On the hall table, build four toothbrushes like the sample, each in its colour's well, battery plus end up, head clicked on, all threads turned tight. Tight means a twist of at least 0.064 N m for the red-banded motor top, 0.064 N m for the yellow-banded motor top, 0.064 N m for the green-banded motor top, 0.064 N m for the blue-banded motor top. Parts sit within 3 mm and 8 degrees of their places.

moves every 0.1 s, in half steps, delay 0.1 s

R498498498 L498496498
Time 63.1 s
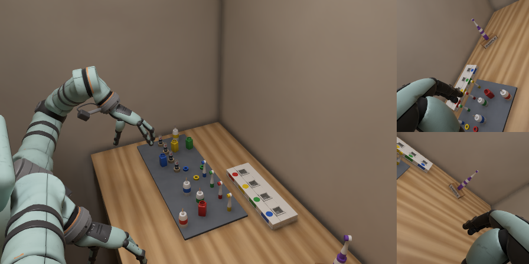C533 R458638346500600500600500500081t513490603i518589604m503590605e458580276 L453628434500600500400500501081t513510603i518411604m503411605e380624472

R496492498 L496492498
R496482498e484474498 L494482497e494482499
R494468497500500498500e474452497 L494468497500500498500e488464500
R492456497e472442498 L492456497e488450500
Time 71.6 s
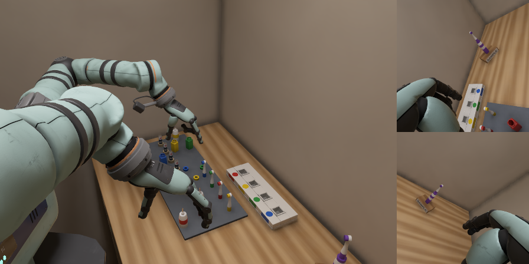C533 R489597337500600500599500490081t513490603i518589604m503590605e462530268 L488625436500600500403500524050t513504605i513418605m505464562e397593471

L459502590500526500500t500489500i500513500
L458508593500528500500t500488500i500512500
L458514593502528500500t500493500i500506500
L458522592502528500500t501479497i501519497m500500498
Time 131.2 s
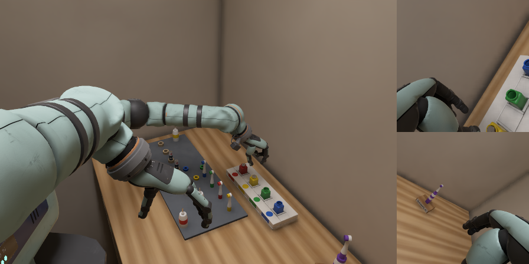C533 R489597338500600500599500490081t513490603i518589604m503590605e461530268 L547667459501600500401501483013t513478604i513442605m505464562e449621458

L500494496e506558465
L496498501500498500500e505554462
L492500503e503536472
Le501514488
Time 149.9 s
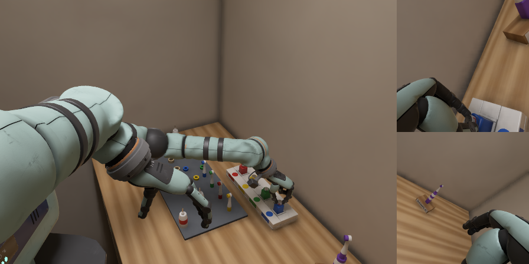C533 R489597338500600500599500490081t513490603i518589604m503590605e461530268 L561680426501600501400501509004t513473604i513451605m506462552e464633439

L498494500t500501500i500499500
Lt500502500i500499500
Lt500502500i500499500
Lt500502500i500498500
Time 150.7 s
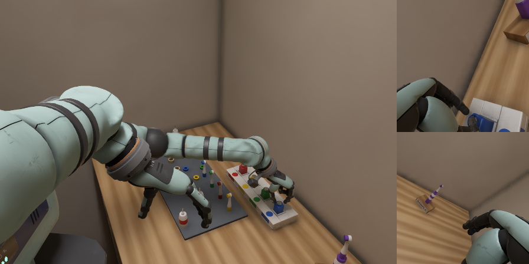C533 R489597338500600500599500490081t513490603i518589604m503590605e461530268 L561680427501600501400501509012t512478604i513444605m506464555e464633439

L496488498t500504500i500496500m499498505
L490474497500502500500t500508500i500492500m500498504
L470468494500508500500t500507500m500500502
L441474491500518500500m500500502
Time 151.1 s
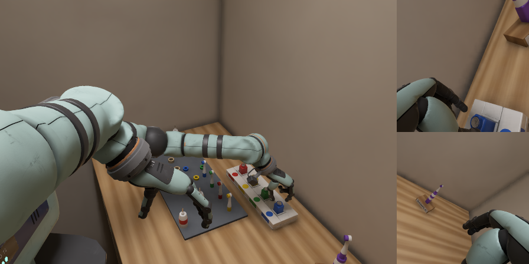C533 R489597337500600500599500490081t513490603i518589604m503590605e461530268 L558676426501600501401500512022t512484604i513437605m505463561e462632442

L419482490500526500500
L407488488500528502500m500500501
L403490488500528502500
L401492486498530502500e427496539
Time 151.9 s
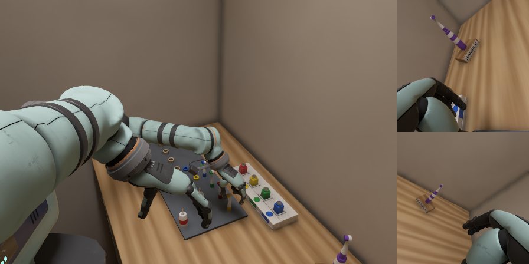C533 R489597337500600500599500490081t513490603i518589604m503590605e461530268 L518673421501600501414500552024t512486604i513435605m505463562e430629461

L403496486498528502500e429480521
L403498486500530502500
L405498488500530502500
L413498489500526502500
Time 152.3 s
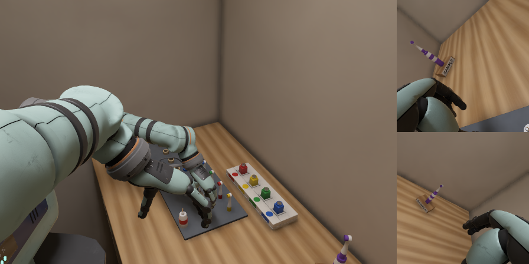C533 R489597338500600500599500490081t513490603i518589604m503590605e461530268 L497673419501600501427500569024t512486604i513435605m505463562e415623465

L431500489500520502500
L453502492500514502500
L472504497498508502500e480502498
L488500499
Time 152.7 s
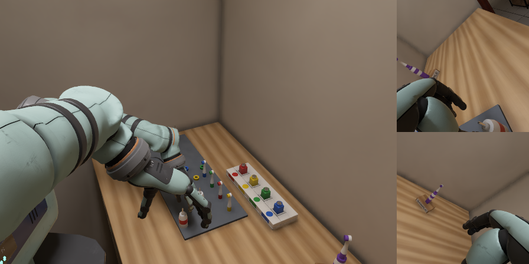C533 R489597337500600500599500490081t513490603i518589604m503590605e461530268 L486674418500600500436500577024t512486604i513435605m505463562e407621466

L496498498
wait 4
L498498500
hold
hold
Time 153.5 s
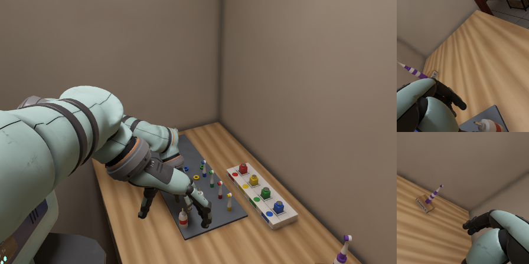C533 R489597338500600500599500490081t513490603i518589604m503590605e461530268 L486674418500600499436500577024t512486604i513435605m505463562e407621466

L498512498
L498530498502502498500
L498542498
L496546498t500497500i500503500
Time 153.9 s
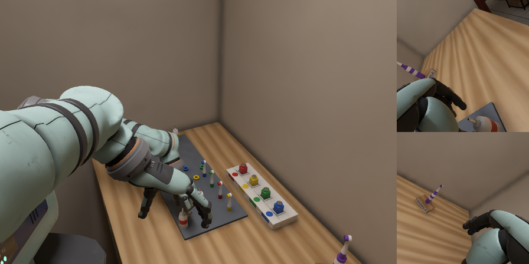C533 R489597338500600500599500490081t513490603i518589604m503590605e461530268 L486680418500600500436500577024t512486604i513435605m505463562e406625464

L496534500t500495500i500505500
L498518500500498500500i500505500
Lt500496500i500505500
L498498498t500496500i500505500
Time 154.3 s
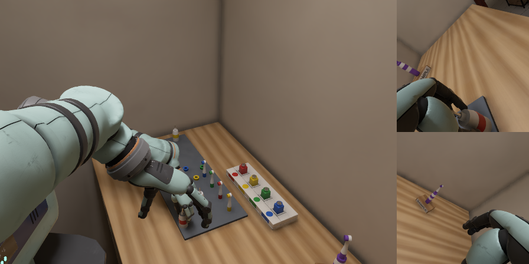C533 R489597338500600500599500490081t513490603i518589604m503590605e461530268 L486686418500600500436500577017t512481604i513440605m505463562e406628462

Li500505500
Lt500496500i500506500
Lt500499500i500503500
Lt501494499i501507498m500500499
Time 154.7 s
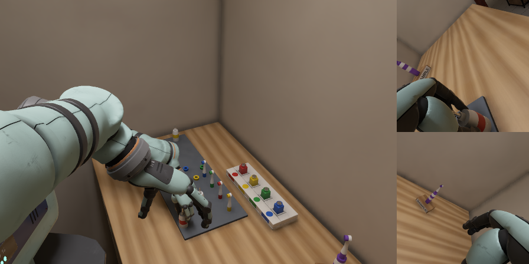C533 R489597337500600500599500490081t513490603i518589604m503590605e461530268 L486686418500600500436500577013t513480605i512444606m505463562e406628462

Lt501488497i502511496m500500497
L498484500500496500500t501486497i502512496
L500472500500490500500t501485496i502513496m500500497
L502466500500480500500m500500497e488496500
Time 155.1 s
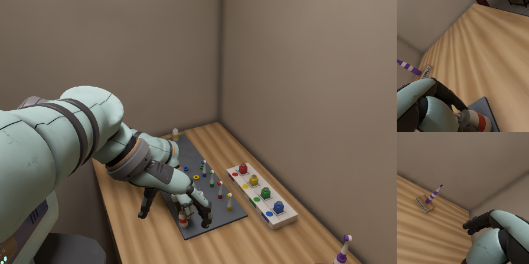C533 R489597338500600500599500490081t513490603i518589604m503590605e461530268 L486683418500600500433500574012t513479604i513446605m505463559e406627463

L503462504500470500500
L507462509500466500500m500500497
L510464513500464500500
L516466516500462498500
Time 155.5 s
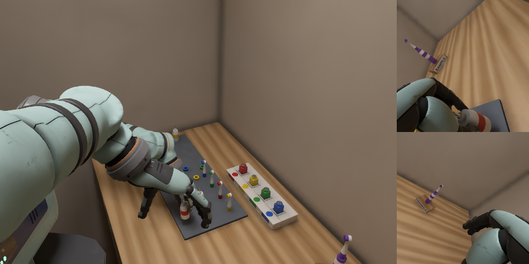C533 R489597337500600500599500490081t513490603i518589604m503590605e461530268 L488676420499600500417500556012t513478604i513445605m505463556e403626463

L520470519500462498500m500500498
L519474523500464500500
L519476523500464500500
L521478523502462500500m500499498e509520491
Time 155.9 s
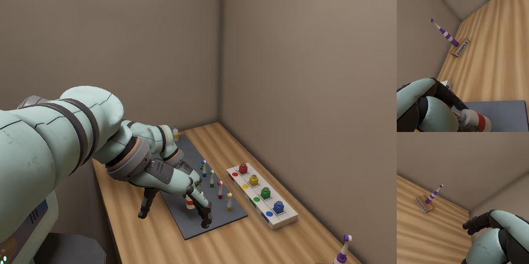C533 R489597338500600500599500490081t513490603i518589604m503590605e461530268 L493670425500600500405500530012t513478604i513445605m505463554e404627462

L523480525502462500500e513520492
L523482525500464498500
L525484527500464498500
L525486527500462500500
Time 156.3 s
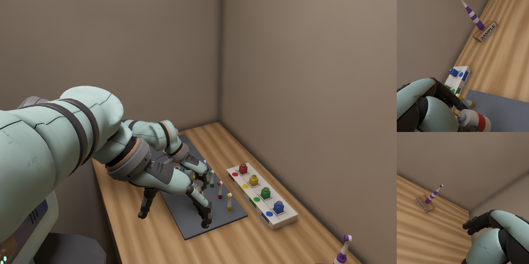C533 R489597337500600500599500490081t513490603i518589604m503590605e461530268 L498667431500600500400500502012t513478604i513445605m505462552e407631461

L523486525500462500500
L523488527502464500500
L525488527502464500500
L525488525500462498500
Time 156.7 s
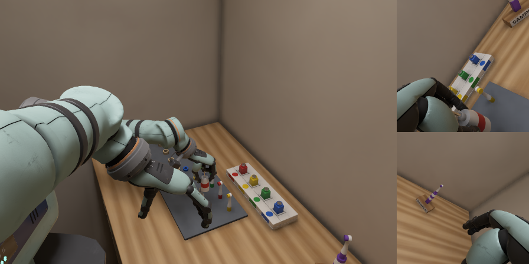C533 R489597338500600500599500490081t513490603i518589604m503590605e461530268 L504665438500600500404500473012t513478604i513445605m505462552e414633460

L523490525500462498500
L523490527502464500500
L525490527502464500500
L525490527500462500500
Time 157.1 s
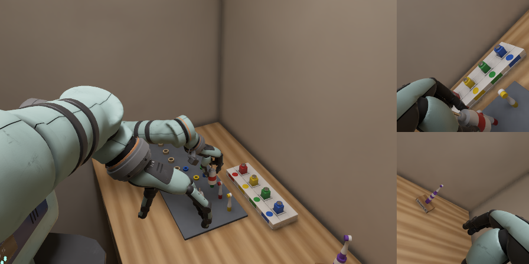C533 R489597338500600500599500490081t513490603i518589604m503590605e461530268 L510664444500600500415500447012t513478604i513445605m505462552e422636457

L525492527500462500500
L525492527502464500500
L525492527502464498500
L525494527500464498500
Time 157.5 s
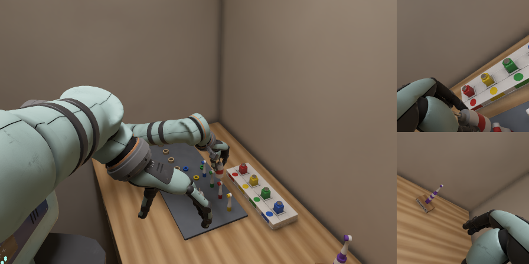C533 R489597338500600500599500490081t513490603i518589604m503590605e461530268 L516663451500600500433500425012t513478604i513445605m505462552e431638454

L525494527500462500500
L525492527502462500500
L523494527502464500500
L523494527502464498500
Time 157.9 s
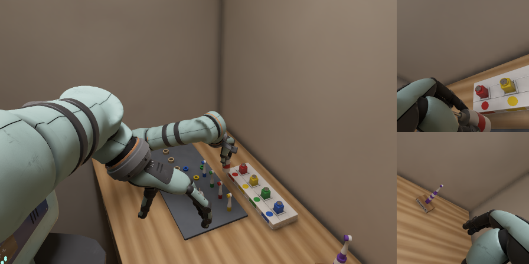C533 R489597338500600500599500490081t513490603i518589604m503590605e461530268 L522662457499600500457500410012t513478604i513445605m505462552e441640449

L525494527500464498500
L525494527500462500500
L525494527502462500500
L525496525502464500500
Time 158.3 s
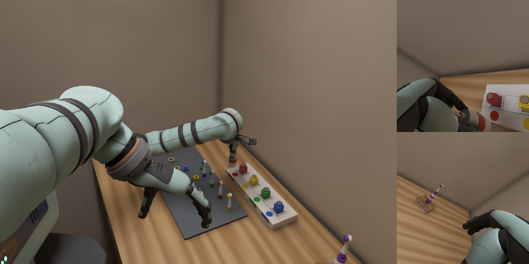C533 R489597338500600500599500490081t513490603i518589604m503590605e461530268 L528662464500600500485500401012t513478604i513445605m505462552e453639443

L525496527502464498500
L525496527502464498500
L523496527500464498500
L523502527500462498500
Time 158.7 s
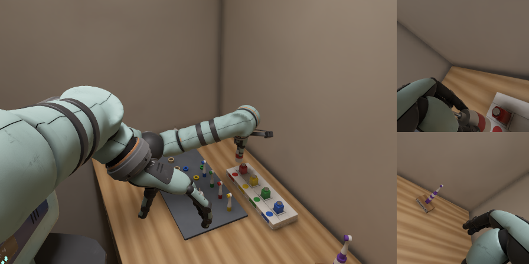C533 R489597338500600500599500490081t513490603i518589604m503590605e461530268 L534662470500600500513500401012t513478604i513445605m505462552e464634438

L521510525502464500500
L514518518502466500500
L507520511502470498500
L501518504500480498500
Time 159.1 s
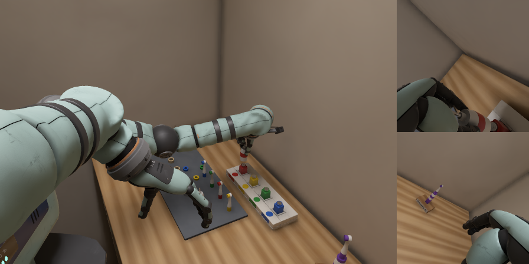C533 R489597338500600500599500490081t513490603i518589604m503590605e461530268 L538667474499600500538500408012t513478604i513445605m505462552e474626433

L498514500500488498500
L496506498
hold
L498496498500500500500
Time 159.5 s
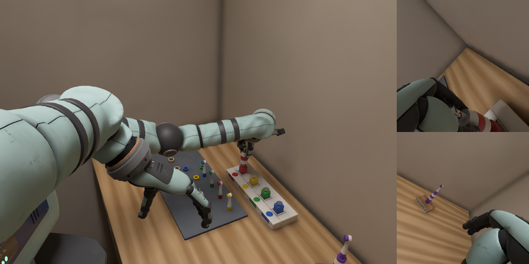C533 R489597338500600500599500490081t513490603i518589604m503590605e461530268 L538669475500600500543500410012t513478604i513445605m505462552e476625432

hold
hold
L496500498
L494506497
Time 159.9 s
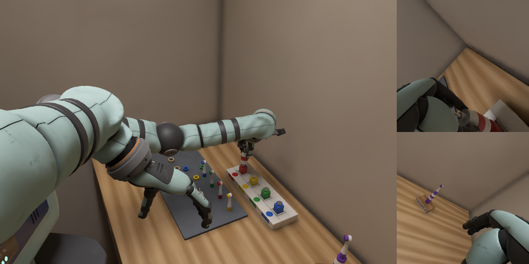C533 R489597337500600500599500490081t513490603i518589604m503590605e461530268 L539670475500600500543500410012t513478604i513445605m505462552e476624432

L496508498
L496508498
L496506498
L496506498
